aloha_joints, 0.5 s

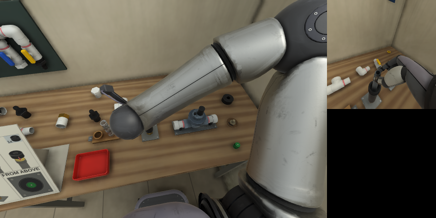R joints 136 17 64 133 78 87 4, 418 6 242, 52 29 -80, 48 -88 0, 4, tips 13 29 104, 13 52 105, 5 38 53, -8 36 47. Torso joints 822. Base. Head -9 55. Camera 121 -12 623, 56 -9 -82, -16 -99 0
[2.380, 0.303, 1.113, 2.317, 1.368, 1.517, 0.064, 0.04, 0.013, 0.029, 0.104, 0.013, 0.052, 0.105, 0.005, 0.038, 0.053, -0.008, 0.036, 0.047, 0.822, 0.000, 0.000, 0.000, -0.160, 0.968]

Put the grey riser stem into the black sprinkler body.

[2.275, 0.220, 1.013, 2.335, 1.236, 1.496, 0.216, 0.00, 0.013, 0.035, 0.102, 0.014, 0.045, 0.103, 0.005, 0.038, 0.053, -0.008, 0.036, 0.047, 0.821, 0.000, 0.000, 0.000, -0.160, 0.968]
